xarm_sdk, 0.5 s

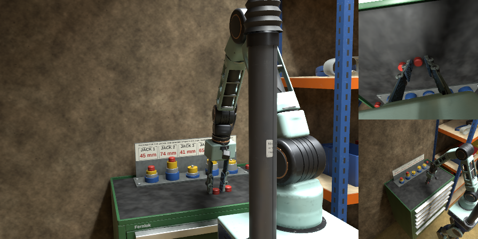R 478 30 28, 20 3 -98, -16 99 0, 40. Base. Camera -647 432 440, 96 -23 -13, -24 -97 -3
arm.set_servo_cartesian([477.6, 29.7, 27.7, 179.9, 12.0, -171.1])
arm.set_gripper_position(244)
base.move(0.0, 0.0, 0.0)

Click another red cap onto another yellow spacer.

arm.set_servo_cartesian([477.8, 29.4, 26.6, 179.9, 12.0, -171.1])
arm.set_gripper_position(103)
base.move(0.1, 0.0, 0.0)
